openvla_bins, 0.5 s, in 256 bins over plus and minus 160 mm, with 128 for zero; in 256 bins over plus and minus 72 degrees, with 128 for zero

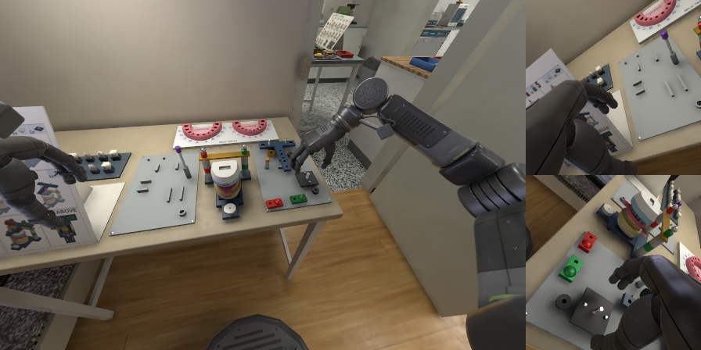R 143 -24 523, -4 69 73, -98 12 -16, 72, tips 15 4 124, 24 91 126, 6 90 125, -10 40 66, -21 39 59. L -312 34 275, -4 68 73, 36 69 -63, 74, tips 15 -2 124, 24 -91 126, 7 -92 125, -10 -40 66, -21 -39 59. Base. Camera 1247, 4 -69 -72

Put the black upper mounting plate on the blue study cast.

126 137 137 128 128 128 192 128 128 128 128 128 128 128 128 128 128 128 128 128 128 128 128 128 128 128 128 128 198 128 128 128 128 128 128 128 128 128 128 128 128 128 128 128 128 128 128
